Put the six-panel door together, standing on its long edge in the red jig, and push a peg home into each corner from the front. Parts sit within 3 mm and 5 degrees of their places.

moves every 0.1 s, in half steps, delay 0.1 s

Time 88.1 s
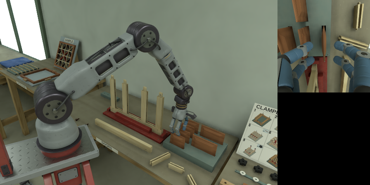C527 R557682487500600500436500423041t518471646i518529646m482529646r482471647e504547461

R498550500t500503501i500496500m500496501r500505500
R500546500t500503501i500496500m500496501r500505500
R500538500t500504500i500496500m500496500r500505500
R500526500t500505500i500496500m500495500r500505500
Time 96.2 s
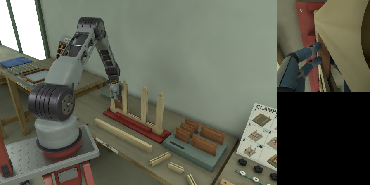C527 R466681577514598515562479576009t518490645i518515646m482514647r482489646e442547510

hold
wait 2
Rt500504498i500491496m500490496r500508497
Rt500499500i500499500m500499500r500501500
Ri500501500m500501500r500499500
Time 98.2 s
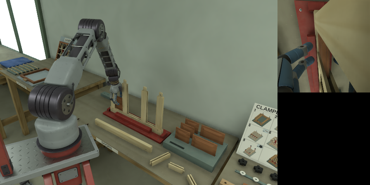C527 R466680578515598516562478576045t518470647i518531647m482530647r482470646e442546509

R480426475
R463434451
R451460427
R466482411498500502500
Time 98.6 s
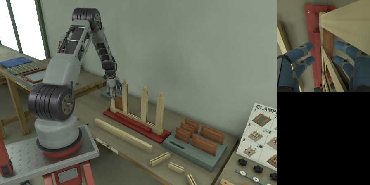C527 R459667568515598516562478576045t518470647i518531647m482530647r482470646e437532501

R506490406496500502500
R544494409494500502500
R568496416492500501500
R579498423492500501500
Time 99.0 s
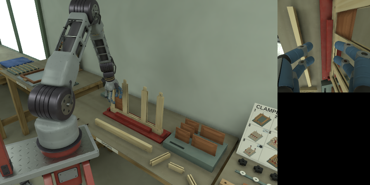C527 R466666549514598513562481576045t518470647i518531647m482530647r482470646e442524493

R583498423494502502500
R583496425494502502500
R583498425494504502500
R583500425494504502500
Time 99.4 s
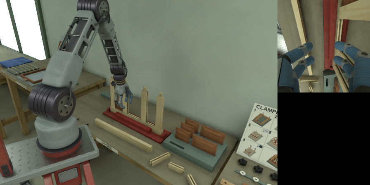C527 R483665533512599509563486576045t518470647i518531647m482530647r482470646e454521486

R585498428494504502500
R587498430494506502500
R589500434496506502500
R591502436496506502500
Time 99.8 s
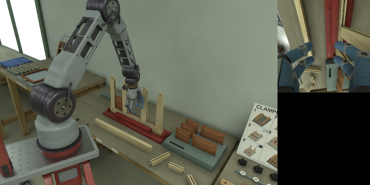C527 R501665517511599505566489574045t518470647i518531647m482530647r482470646e466521478

R592504438494504502500
R596504442494504500500
R598506445496504502500
R600506449496504502500
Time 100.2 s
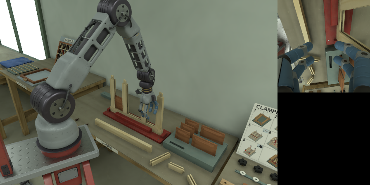C527 R519666506510600502568492573045t518470647i518531647m482530647r482470646e475523472

R600506451496502502500
R599508455496502502500
R603508457498500502500
R605510459498498504500
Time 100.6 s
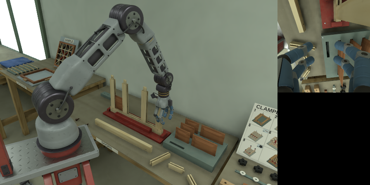C527 R543668495507600499569496572045t518470647i518531647m482530647r482470646e490530464

R605510461
R605512463498498504500
R605510465500496504500
R607512465
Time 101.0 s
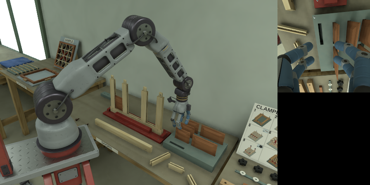C527 R562670487504600498568499573045t518470647i518531647m482530647r482470646e499538460

R607510463502496502500
R605512463502494504500
R603514463502492504500
R582526471502494502500
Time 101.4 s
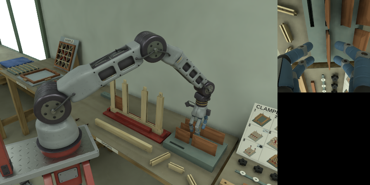C527 R584672479501600499566500575045t518470647i518531647m482530647r482470646e510552454

R547540483502496500500
R518538495
R506520500
R502504500
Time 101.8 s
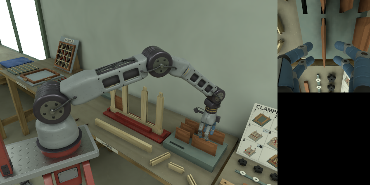C527 R593679476500600500564500577045t518470647i518531647m482530647r482470646e517567451

R500500500
hold
R500510500t501504500i500497500m500496500r500503500
R500528500t501505500i500495500m500495500r500505500
R500544500t500505500i500495500m500495500
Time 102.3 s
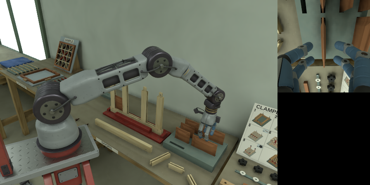C527 R593681476500600500564500577042t518472647i518530647m482529647r482471646e517569451

R500552500t500505500i500495500m500495500r500505500
R500548500t500505500i500495500m500495500r500505500
R500542500t500505500i500495500m500495500r500505500
R500530500t500505500i500495500m500495500r500505500
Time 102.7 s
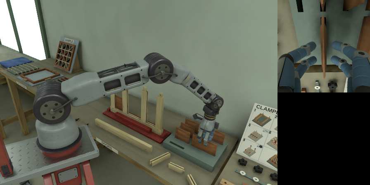C527 R593691476500600500564500577029t519479647i518524647m482522647r482477646e519576451

R500522500t500505500i500495500m500495500r500505500
R500512500t500505500i500495500m500494500r500505500
Rt500505500i500495500m500494500r500505500
Rt500505500i500495500m500494500r500505500
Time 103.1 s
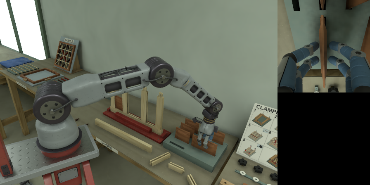C527 R593695476500600500564500577018t519484647i518519647m482517647r482482646e519578452

Rt500505500i500495500m500494500r500505500
Rt500500499i500495500m500499500r500505500
Rt500502499i500499500m500497499r500501500
Rt500507497i500493497m500490496r500507497
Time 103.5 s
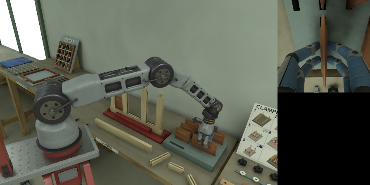C527 R593695476500600500564500577012t519486647i518514647m482514648r482486647e519578452

Rt500512496i500487494m500484493r500513494
Rt500513494i500483492m500481491r500517492
R500482500t500513495r500516493
R500448500m500482492
R500416500t500512495
